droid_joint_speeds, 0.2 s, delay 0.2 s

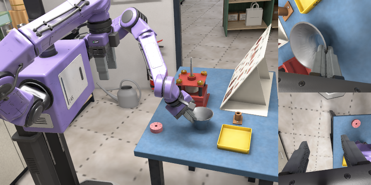R joints 154 45 71 110 95 128 -163, 340 -152 368, 0 0 -100, 0 100 0, 66. L joints 119 0 49 86 -63 -79 -130, 573 39 62, 42 31 -85, -67 -52 -52, 5. Torso joints 667. Base. Camera 634 -855 710, -24 83 -50, 97 22 -11

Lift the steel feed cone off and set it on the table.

[0.00, 0.00, 0.00, 0.00, 0.00, 0.00, 0.00, 0.30, 0.00, 0.00, 0.00, 0.01, 0.00, 0.00, 0.01, 0.66, 0.000, 0.000, 0.000, 0.00]
